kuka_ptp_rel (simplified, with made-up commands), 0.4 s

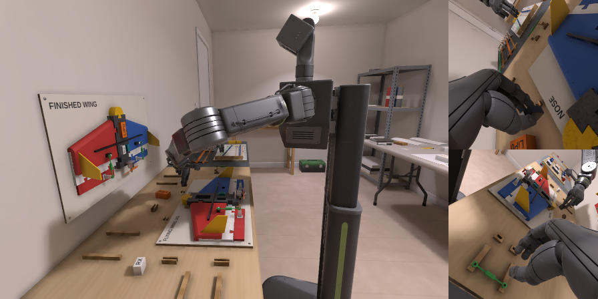R joints 80 56 -95 73 127 -77 -96, 506 -303 119, 0 0 -100, -25 97 0, 18, tips 13 24 105, 20 54 105, 5 54 105, -9 33 55, -18 33 50. L joints 79 54 -105 101 106 -23 -51, 520 139 85, 25 -12 -96, -23 96 -18, 8, tips 13 -27 105, 20 -47 106, 5 -47 106, -8 -34 50, -18 -34 45. Torso joints 791. Base. Camera 51 915 426, 33 -92 -23, -94 -33 -3

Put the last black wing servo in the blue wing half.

R: PTP_REL {A1 0.10, A2 0.03, A3 0.02, A4 0.05, A5 0.00, A6 -0.09, A7 0.09}
R: GRIP(18.0)
L: PTP_REL {A1 -5.02, A2 -1.64, A3 6.75, A4 -1.30, A5 10.51, A6 -12.25, A7 -18.81}
L: GRIP(0.0)
SET_torso({t1 -1.0})
